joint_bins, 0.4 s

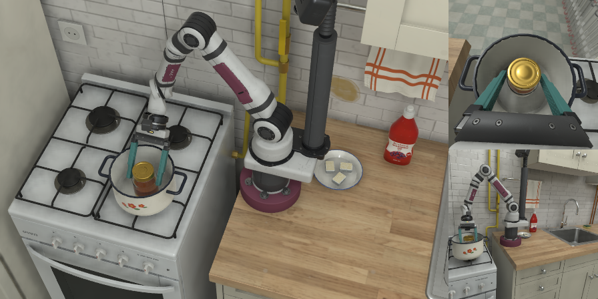R joints 98 34 126 49 60 11, 129 -316 98, 71 0 -71, -1 -100 0, 73. Camera 1108 271 1670, -57 -21 -79, -30 95 -3

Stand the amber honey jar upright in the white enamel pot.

131 121 128 119 133 134 255
